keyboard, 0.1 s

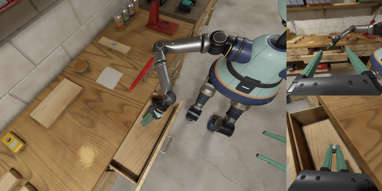R -45 815 245, -61 71 -34, -48 1 88, 11. L 401 561 82, -83 16 53, 53 -4 85, 80. Camera 1664, -5 88 46, 100 6 0

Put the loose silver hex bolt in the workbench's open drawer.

R> a1 f15 w1 x3
